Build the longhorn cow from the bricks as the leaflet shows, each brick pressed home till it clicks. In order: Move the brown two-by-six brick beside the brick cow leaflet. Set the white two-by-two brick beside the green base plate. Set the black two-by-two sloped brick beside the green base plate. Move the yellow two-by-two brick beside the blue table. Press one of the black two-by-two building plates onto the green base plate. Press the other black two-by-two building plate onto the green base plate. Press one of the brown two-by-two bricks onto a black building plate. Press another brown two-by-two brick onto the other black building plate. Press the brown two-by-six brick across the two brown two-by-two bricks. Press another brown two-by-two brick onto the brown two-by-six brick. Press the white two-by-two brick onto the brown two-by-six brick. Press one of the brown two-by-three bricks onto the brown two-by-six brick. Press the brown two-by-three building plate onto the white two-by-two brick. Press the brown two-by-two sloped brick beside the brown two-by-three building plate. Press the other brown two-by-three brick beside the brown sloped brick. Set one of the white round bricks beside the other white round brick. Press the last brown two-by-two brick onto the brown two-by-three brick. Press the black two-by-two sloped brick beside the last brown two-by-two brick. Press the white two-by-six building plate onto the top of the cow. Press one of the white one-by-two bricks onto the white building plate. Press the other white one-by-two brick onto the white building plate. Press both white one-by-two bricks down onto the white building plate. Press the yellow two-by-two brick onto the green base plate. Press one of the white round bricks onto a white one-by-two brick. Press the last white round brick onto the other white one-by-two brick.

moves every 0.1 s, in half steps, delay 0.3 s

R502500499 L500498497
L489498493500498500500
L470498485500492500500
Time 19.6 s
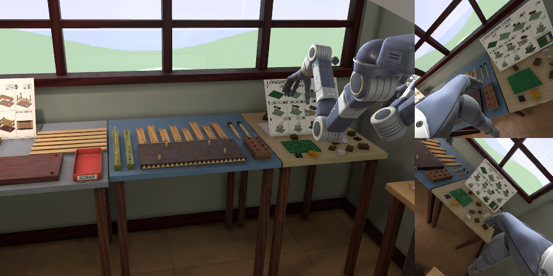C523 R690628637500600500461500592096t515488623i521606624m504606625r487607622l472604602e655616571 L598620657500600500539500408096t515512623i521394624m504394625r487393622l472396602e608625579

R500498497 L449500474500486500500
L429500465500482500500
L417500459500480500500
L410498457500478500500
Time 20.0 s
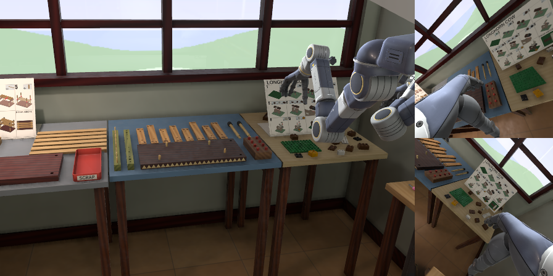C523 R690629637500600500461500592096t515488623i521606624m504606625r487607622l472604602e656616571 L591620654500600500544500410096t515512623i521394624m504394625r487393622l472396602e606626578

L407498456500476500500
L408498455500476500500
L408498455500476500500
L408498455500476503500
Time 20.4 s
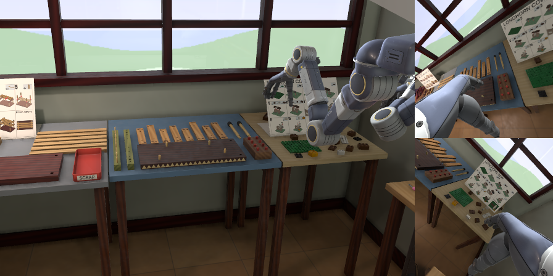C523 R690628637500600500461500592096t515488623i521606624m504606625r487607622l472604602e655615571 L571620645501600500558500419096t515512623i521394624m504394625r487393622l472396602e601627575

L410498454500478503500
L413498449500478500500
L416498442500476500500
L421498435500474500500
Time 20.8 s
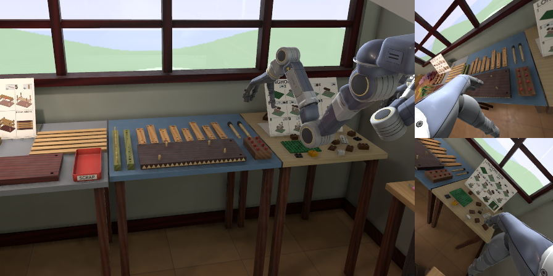C523 R690628637500600500461500592096t515488623i521606624m504606625r487607622l472604602e655615571 L550620635500600500572500431096t515512623i521394624m504394625r487393622l472396602e595627573

L427498430500476503500
L432498424500476503500
L438498419500476500500
L441498416500476500500
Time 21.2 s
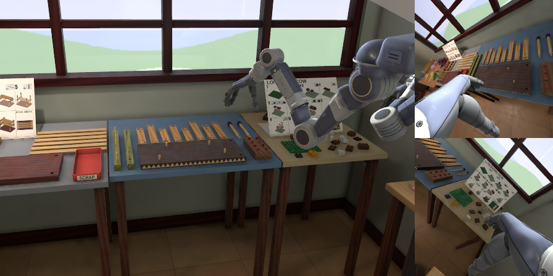C523 R690628637500600500461500592096t515488623i521606624m504606625r487607622l472604602e655615571 L532620621500600500584500445096t515512623i521394624m504394625r487393622l472396602e589626570

L443500415500478500500
L443498415500478500500
L443498415498476501500
L441498416498476501500
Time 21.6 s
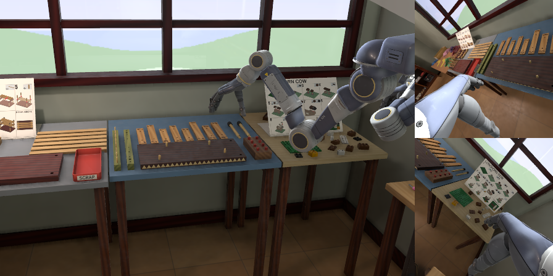C523 R690628637500600500461500592096t515488623i521606624m504606625r487607622l472604602e655615571 L518620603500600500592500461096t515512623i521394624m504394625r487393622l472396602e585627565

L446498423500478500500
L455498431500480500500
L465498446500484503500
L475498461500490503500
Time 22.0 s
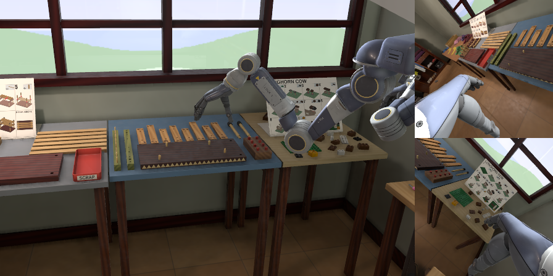C523 R690628637500600500461500592096t515488623i521606624m504606625r487607622l472604602e655615571 L504620585501600500598499478096t515512623i521394624m504394625r487393622l472396602e579625561

L487496477500494500500
L498496491
hold
hold
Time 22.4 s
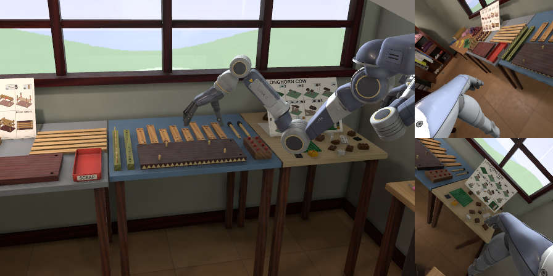C523 R690628637500600500461500592096t515488623i521606624m504606625r487607622l472604602e655615571 L498620576500600500599500487096t515512623i521394624m504394625r487393622l472396602e576624560

hold
hold
L504498499
L506496498
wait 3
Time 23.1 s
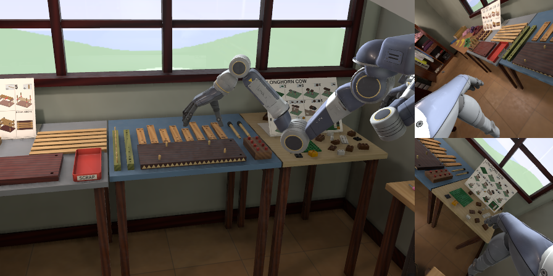C523 R690628637500600500461500592096t515488623i521606624m504606625r487607622l472604602e655615571 L498620575500600500599500487096t515512623i521394624m504394625r487393622l472396602e576624559

R506500501500502500500
R509504508497512502500
R515510519492526503500e485478510
R523514533490542503500e474462515
R531516542487556503500e469452522
R538514549487564500500e467442529
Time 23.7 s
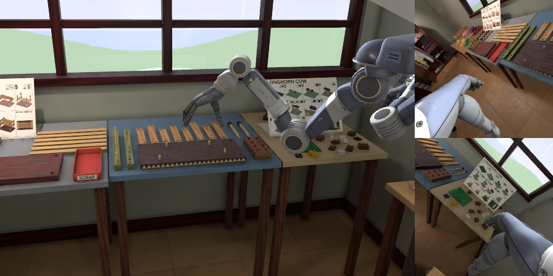C523 R691629639499600498468502595096t515488623i521606624m504606625r487607622l472604602e654613572 L498620575500600500599500487096t515512623i521394624m504394625r487393622l472396602e576624559

R542510556492566496500e466432532
R544500559498566494500e469424535
R542488563505560491500e476424534
R541476567510552487500e483428534
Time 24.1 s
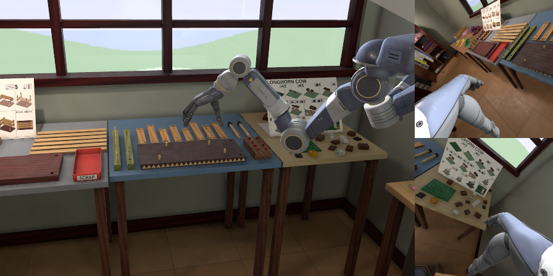C523 R697632648495599489510511599096t515488623i521606624m504606625r487607622l472604602e647601579 L498620576500600500599500487096t515512623i521394624m504394625r487393622l472396602e576624559

R535466567516542488500e489430531
R527462563518532488500e494438525
R522462554518522491500e496448521
R515470539513514494500e498468514
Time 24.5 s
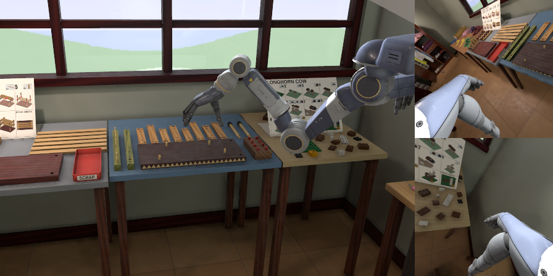C523 R706629663498600495551505586096t515488623i521606624m504606625r487607622l472604602e643584587 L498620575500600500599500487096t515512623i521394624m504394625r487393622l472396602e576624559

R508482519508506497500e501486507
R505494506e498494501
hold
hold
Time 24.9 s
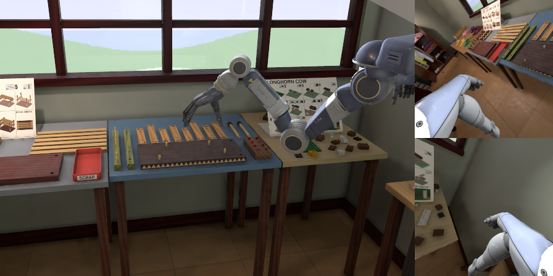C523 R710622674504600506564493577096t515488623i521606624m504606625r487607622l472604602e643575591 L498620576500600500599500487096t515512623i521394624m504394625r487393622l472396602e576624559

hold
hold
hold
R506500498
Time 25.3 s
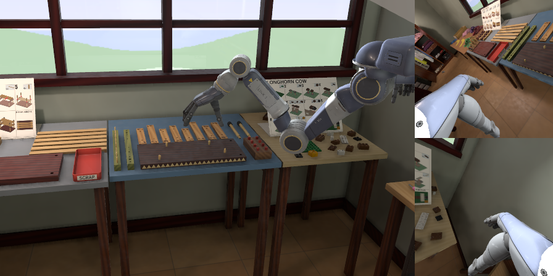C523 R710622674504600506564492577096t515488623i521606624m504606625r487607622l472604602e643575591 L498620575500600500599500487096t515512623i521394624m504394625r487393622l472396602e575624560

hold
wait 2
R504500499500502500500
R509502505498510501500e503494513
R516502513498518501500e507480522
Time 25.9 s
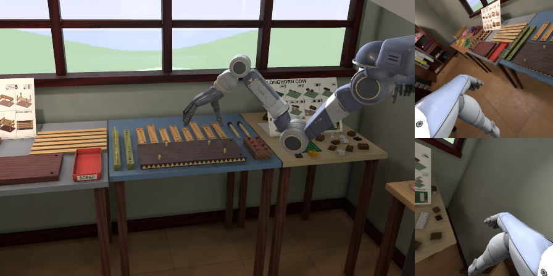C523 R710622674504600506564492577096t515488623i521606624m504606625r487607622l472604602e643575591 L498620575500600500599500487096t515512623i521394624m504394625r487393622l472396602e575624560

R523500523498526501500e510470535
R526498530500530500500e515466542 Le498502501
R527492535502530499500e518466542
R526484536506526498500e518470539
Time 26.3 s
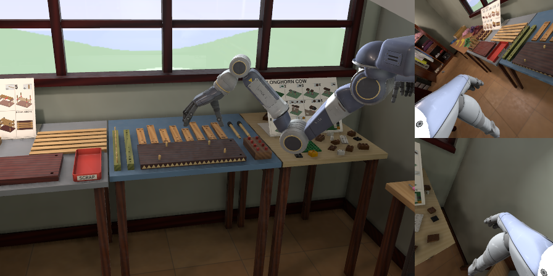C523 R713622677504600505573494568096t515488623i521606624m504606625r487607622l472604602e644571596 L498620575500600500599500487096t515512623i521394624m504394625r487393622l472396602e575624560

R521486529506520498500e514478527
R512490516504510499500e509490518
R507496505e503500508
R504498499e500498500
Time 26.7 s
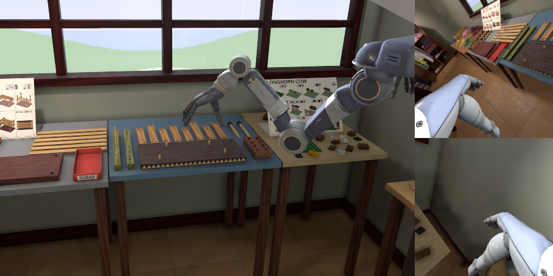C523 R718620685507600506585491552096t515488623i521606624m504606625r487607622l472604602e648564604 L498620576500600500599500487096t515512623i521394624m504394625r487393622l472396602e575625560

hold
hold
hold
hold
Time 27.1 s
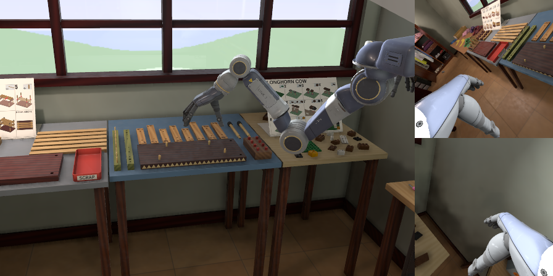C523 R718619686507600507585491551096t515488623i521606624m504606625r487607622l472604602e648564604 L498620575500600500599500487096t515512623i521394624m504394625r487393622l472396602e575625560

B501501500
B504504499
B509509499
B514514498
B518518498
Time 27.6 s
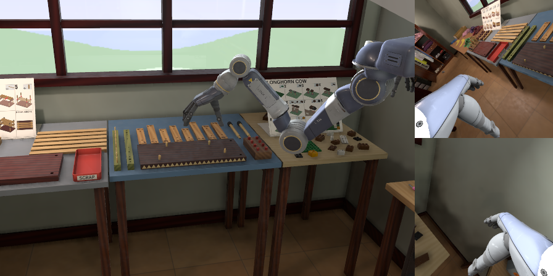C523 R718619686507600507585491551096t515488623i521606624m504606625r487607622l472604602e647564605 L498620576500600500599500487096t515512623i521394624m504394625r487393622l472396602e574625560

B522522497
B526525497
B530529496
B534532496
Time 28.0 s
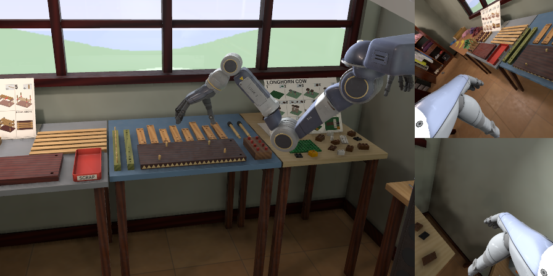C523 R709620690507600507586491551096t515488623i521606624m504606625r487607622l472604602e638564609 L488620582500600500599500487096t515512623i521394624m504394625r487393622l472396602e564625565

B537536495
B539538495
B542541495
B545543495
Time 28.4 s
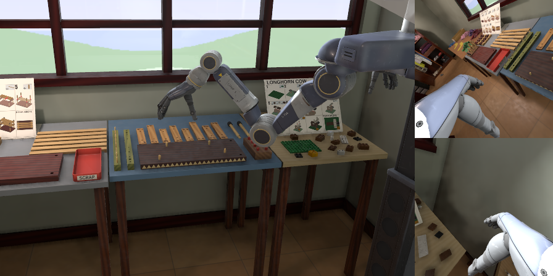C523 R692619698507600507586491549096t515488623i521606624m504606625r487607622l472604602e620564618 L470620592500600500599500485096t515512623i521394624m504394625r487393622l472396602e546625575

B547546494
B548547493
B550548493
B551549494
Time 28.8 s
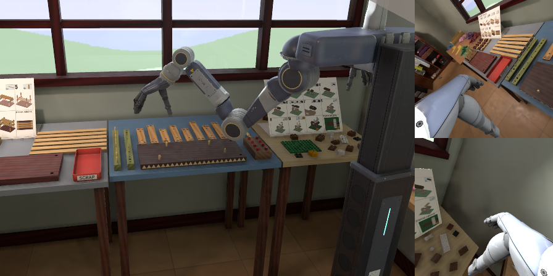C523 R670619708507600507587491548096t515488623i521606624m504606625r487607622l472604602e596564629 L445620606500600500599500484096t515512623i521394624m504394625r487393622l472396602e521625588

B551550494
B551550494
B551549493
B550548493
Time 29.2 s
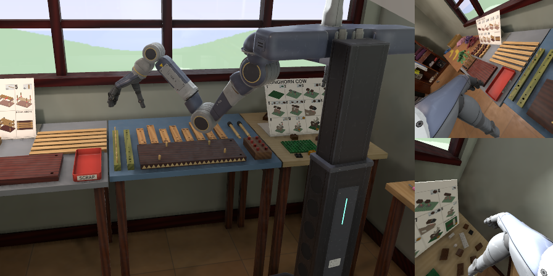C523 R644619721507600507588491546096t515488623i521606624m504606625r487607622l472604602e569564643 L418620624500600500598500482096t515512623i521394624m504394625r487393622l472396602e493625603

B549548494
B547547494
B546544494
B544542494
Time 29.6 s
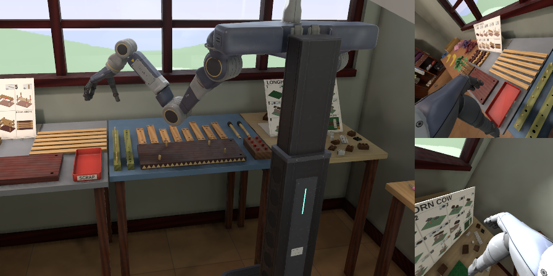C523 R619619734507600506589490544096t515488623i521606624m504606625r487607622l472604602e542564658 L391620641500600500598500480096t515512623i521394624m504394625r487393622l472396602e466625619

B541540495
B538537495
B535534496
B532531496
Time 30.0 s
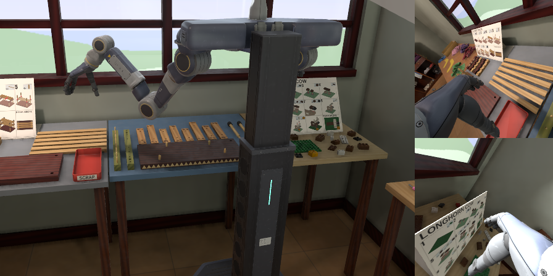C523 R597619746508600506590490543096t515488623i521606624m504606625r487607622l472604602e519563671 L367620657501600500598500478096t515512623i521394624m504394625r487393622l472396602e442625634

B528527497
B524523497
B520520497
B515516498
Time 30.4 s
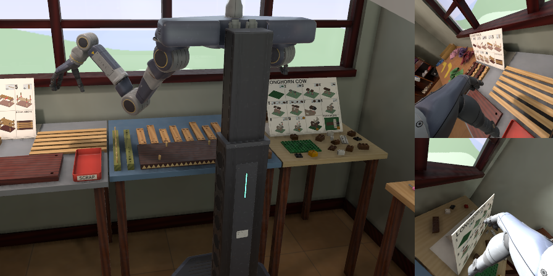C523 R581619755508600506590490542096t515488623i521606624m504606625r487607622l472604602e503563681 L350620669501600500597499477096t515512623i521394624m504394625r487393622l472396602e425625645

B511511499
B507507499
B504503499
B506502498
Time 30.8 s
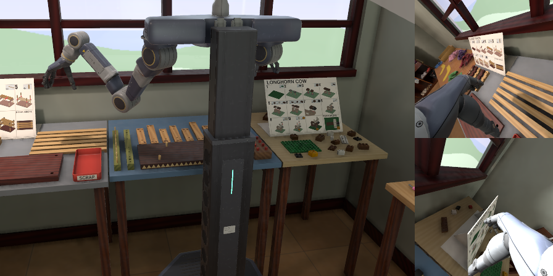C523 R573619759508600506591490541096t515488623i521606624m504606625r487607622l472604602e494563686 L342620675501600500597499476096t515512623i521394624m504394625r487393622l472396602e417625650

B516503494
B528506490
B537508487
L496506511 B543510486
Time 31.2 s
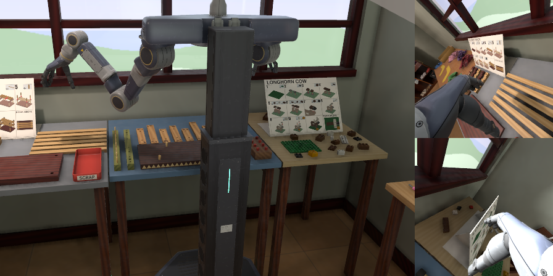C523 R573619760507600507591491540096t515488623i521606624m504606625r487607622l472604602e493564690 L341619678500600501597500475096t515512623i521394624m504394625r487393622l472396602e415625655

B547510484
B547510484
B544509485
B538508487
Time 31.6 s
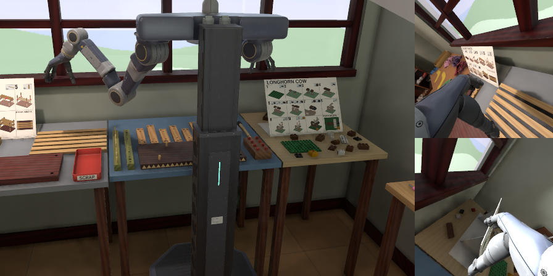C523 R570620776508600505593490536096t515488623i521606624m504606625r487607622l472604602e487564707 L334621704501600500596499471096t515512623i521394624m504394625r487393622l472396602e408625676

B529506489
B519504493
B508502497
hold
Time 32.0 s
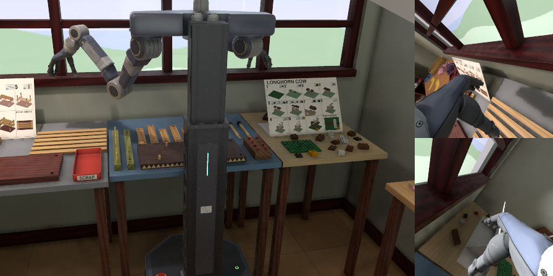C523 R569620789508600505594491532096t515488623i521606624m504606625r487607622l472604602e483563723 L330620727500600500594499467096t515512623i521394624m504394625r487393622l472396602e402625695

hold
hold
hold
hold
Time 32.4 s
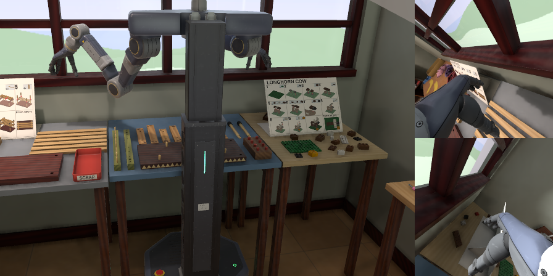C523 R569619789508600506594491532096t515488623i521606624m504606625r487607622l472604602e482563725 L330620728500600500594500467096t515512623i521394624m504394625r487393622l472396602e402625697

hold
hold
hold
hold
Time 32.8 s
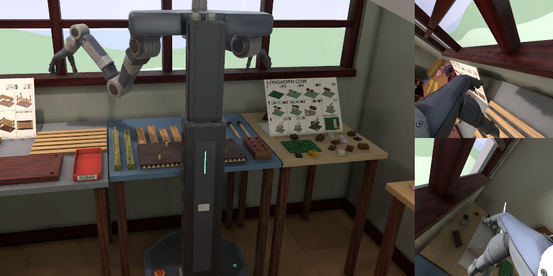C523 R569620790508600505594491532096t515488623i521606624m504606625r487607622l472604602e483564725 L330620730500600500594500466096t515512623i521394624m504394625r487393622l472396602e402625698

hold
R503506500 L503504500
R503516500e501518502 L503514500e501514502
R503526498e501530502 L502524499e498528501
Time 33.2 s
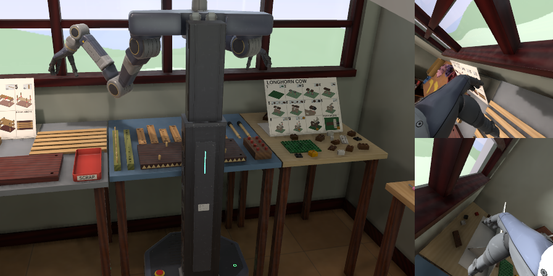C523 R569619790508600505594491532096t515488623i521606624m504606625r487607622l472604602e483563725 L330620729500600500594500466096t515512623i521394624m504394625r487393622l472396602e402625698

R503534498e501538502 L503534498e498536501
R502542499e501544502 L503542498e503542500
R502550499e501550502 L503548498e504546499
R503548498e501548502 L502544499e502544499
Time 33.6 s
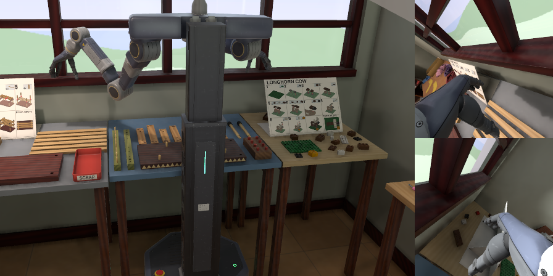C523 R569625790508600505594491532096t515488623i521606624m504606625r487607622l472604602e483569726 L330626729500600500594500466096t515512623i521394624m504394625r487393622l472396602e402630697

R503542498e501544502 L502540499e500540500
R503540498e501542502 L503538498e500540500
R503540498e501542502 L503538498e500540500
R503540498e501542502 L502538499e501540502
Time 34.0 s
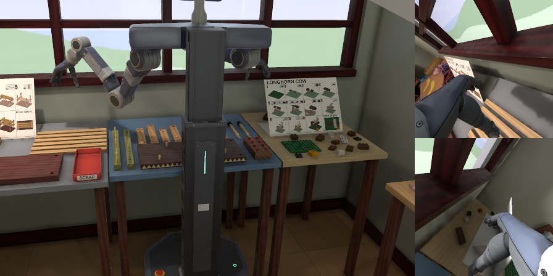C523 R569636790508600505594491532096t515488623i521606624m504606625r487607622l472604602e483579726 L330636729500600500594500466096t515512623i521394624m504394625r487393622l472396602e402640697

R502538499e501540502 L502536499e500538503
R502538499e501542502 L503536498e498538501
R502538499e501542502 L503538498e500540500
R503538498e501542502 L502538499e500540500
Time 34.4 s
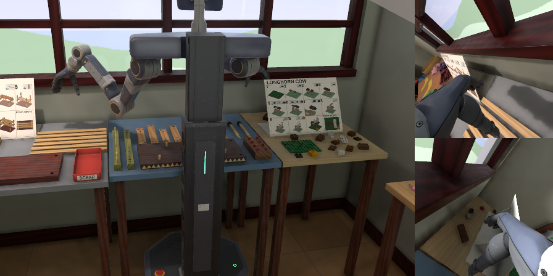C523 R569645790508600505594491532096t515488623i521606624m504606625r487607622l472604602e483588726 L330646729500600500594500466096t515512623i521394624m504394625r487393622l472396602e402649697

R503538498e501540502 L502536499e500538503
R503540498e501542502 L503536498e501540502
R502540499e501542502 L504538499e500540500
R502538499e501542502 L503538500e500540500
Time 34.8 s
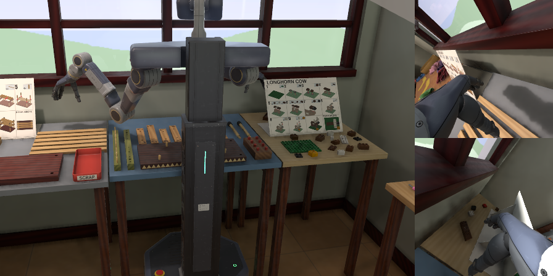C523 R569654790508600505594491532096t515488623i521606624m504606625r487607622l472604602e483597726 L330654729500600500594500466096t515512623i521394624m504394625r487393622l472396602e402658697

R502538499e501542502 L502538499e498538501
R502534499e501538502 L502532499e497536502
R503526498e500532500 L503524498e494532505
R503514498e500522500 L503512498e497520505
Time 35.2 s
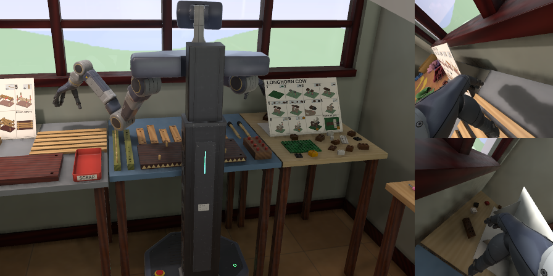C523 R569663790508600505594491532096t515488623i521606624m504606625r487607622l472604602e483606726 L330663729500600500594500466096t515512623i521394624m504394625r487393622l472396602e402667697

Re501510502
L500498497
hold
hold
